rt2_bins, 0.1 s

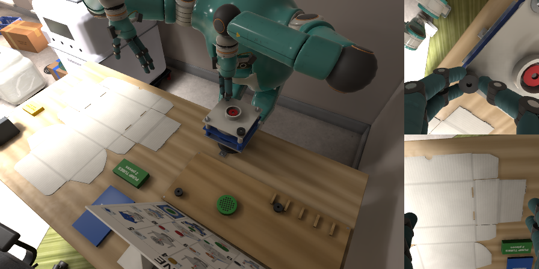R 438 -220 958, 0 0 -100, 0 100 0, 126, tips 0 -75 146, 12 74 147, -12 74 147. L 360 96 890, 0 0 -100, 80 60 0, 13, tips 0 15 145, 12 -14 146, -12 -16 146. Base. Camera 882 391 1406, -51 -40 -77, -55 83 -7

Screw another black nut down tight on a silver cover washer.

0 128 128 128 128 128 128 0 128 128 128 128 128 128 128 128 128 128 128 128 128 128 86 255 128 128 128 128 128 128 128 128 128 128 128 128
